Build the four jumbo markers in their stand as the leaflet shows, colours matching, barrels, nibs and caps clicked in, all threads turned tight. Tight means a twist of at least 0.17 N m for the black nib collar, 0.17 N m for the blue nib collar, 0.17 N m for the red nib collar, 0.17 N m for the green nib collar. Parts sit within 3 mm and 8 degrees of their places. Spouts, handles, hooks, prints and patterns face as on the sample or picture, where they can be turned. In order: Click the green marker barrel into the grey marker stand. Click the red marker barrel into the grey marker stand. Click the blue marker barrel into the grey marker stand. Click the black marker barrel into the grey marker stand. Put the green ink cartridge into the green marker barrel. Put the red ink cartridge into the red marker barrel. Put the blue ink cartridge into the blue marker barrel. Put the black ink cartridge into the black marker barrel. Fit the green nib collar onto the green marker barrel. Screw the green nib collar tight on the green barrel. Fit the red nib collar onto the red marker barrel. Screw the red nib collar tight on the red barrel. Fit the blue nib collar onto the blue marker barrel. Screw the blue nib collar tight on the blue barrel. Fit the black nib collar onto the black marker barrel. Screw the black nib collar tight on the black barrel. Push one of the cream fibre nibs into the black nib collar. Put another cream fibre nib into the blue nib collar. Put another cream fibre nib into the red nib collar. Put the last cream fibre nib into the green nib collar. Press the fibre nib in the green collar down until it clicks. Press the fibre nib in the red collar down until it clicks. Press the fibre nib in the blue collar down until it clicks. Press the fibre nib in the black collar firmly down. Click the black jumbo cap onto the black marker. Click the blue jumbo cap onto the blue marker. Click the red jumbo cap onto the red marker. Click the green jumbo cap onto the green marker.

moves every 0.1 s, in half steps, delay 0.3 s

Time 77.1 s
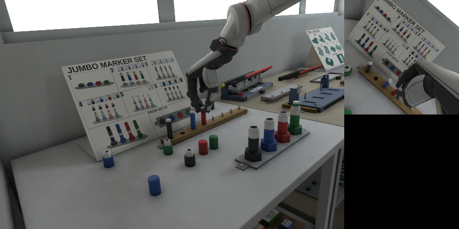C518 R521559437500600501429499571006t522553677i534581678m509578678r486557587l470557579e607469335

R501488498
R501480498r500501497l500501497
R504468498r500502498
R505460496
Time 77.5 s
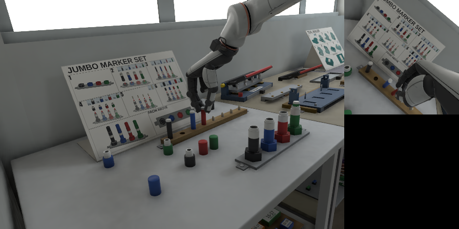C518 R521558437500600501429499571006t521553677i533581678m509578678r486558582l469559575e607469335

R517448490
R533438480r499502499
R555434464
R575440451
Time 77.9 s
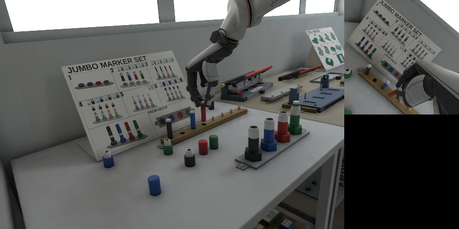C518 R522551436500600501429499571006t521553677i533581678m509578678r486560580l469559573e609468332

R586448442t501511496m499495497
R593456437t501512496i499495498m499494497
R595464437i499494498
R595470437
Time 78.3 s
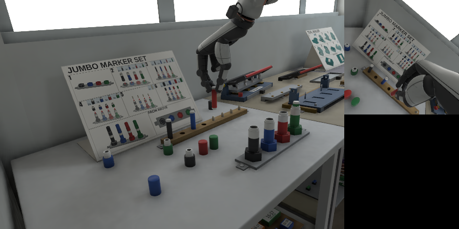C518 R535538427499600502429498571006t521553677i533581678m509578678r485561579l469559572e620464318

R591474439
R585478444
R572484451
R556492462
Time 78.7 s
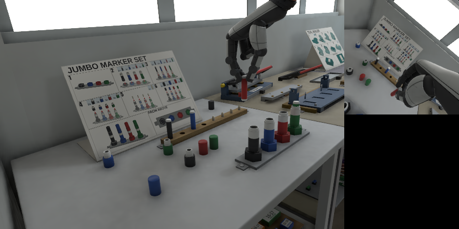C518 R555530413498600502430497571005t522554676i534582678m509578678r485561579l469559572e631463298

R539500475
R522504487
R511504496
R503502500t500510497i499495498m500495498
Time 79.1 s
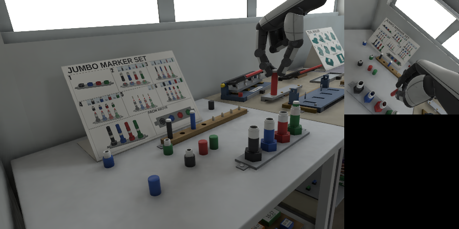C518 R570528404499600502429498571005t522554676i534582678m509578678r485561579l469559572e634466286

Rt500508498i499496499m500496499
Rm500496498
hold
hold
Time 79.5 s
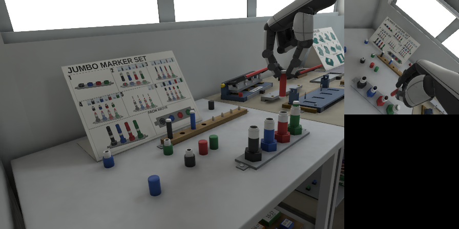C518 R571528402499600501429499571005t522553676i534582678m509578678r485561579l469559572e634466285

R504512495
R504528491
R504538488
R502540487
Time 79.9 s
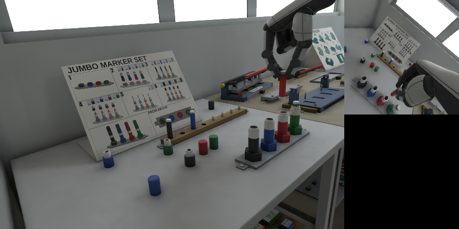C518 R571528402500600501429499571006t521553677i534582678m509578678r485561579l469559572e634466286

R502534491
R502522497
hold
R502502501
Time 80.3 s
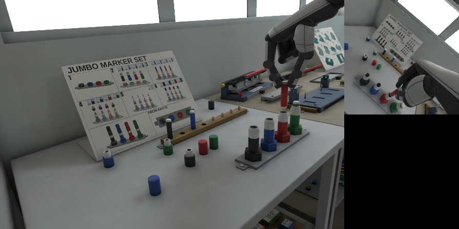C518 R572537400500600501429500571006t521553677i534582678m509579678r485561579l469559572e635467283

hold
hold
hold
hold
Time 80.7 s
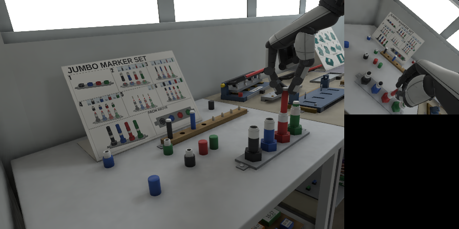C518 R572539400500600501429499571006t521553677i534582678m509579678r485561579l469559572e635467283

R500498500
hold
hold
R500500500
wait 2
R500510500
R500522500
R502540501
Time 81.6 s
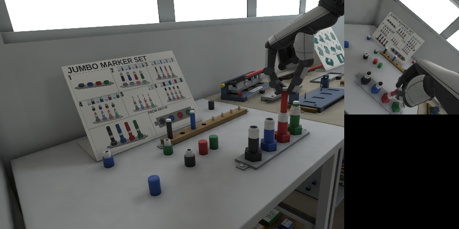C518 R572539400500600501429499571006t521553677i534582678m509579678r485561579l469559572e635467284

R503550500
R501542498
R501526498t499509497i499495498
R503512500t500510497i499494498m500495498
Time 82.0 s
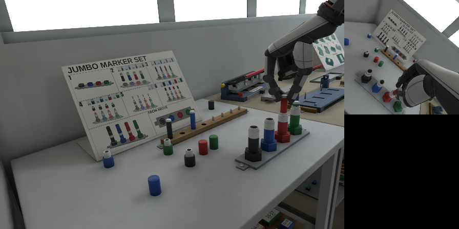C518 R572547400500600500429500571006t521553677i534582678m509579678r485561579l469559572e635466285

R502504501
hold
hold
Rt500508498i499496499m499496499
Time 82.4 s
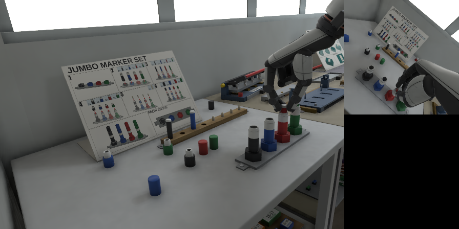C518 R572551400500600501429499571005t521553677i534581678m509579678r485561579l469559572e634466285

Rt500503499i500499499m500499499
Rt500499500i500501500m500501500
Rt500499500i500501500
Rt500498500i500502500m500502500
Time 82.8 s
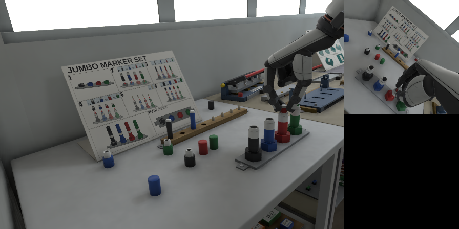C518 R572551400500600501429499571006t521553677i534582678m509579679r485561579l469559572e634466285

Rt500498500i500502500m500503500
Rt500494500i500506500m500508500r500499502l500499502
Rt500494500i500506500m500508500r500500505l500500504
Rt501496500i500504500m500505500r500499506l501497507
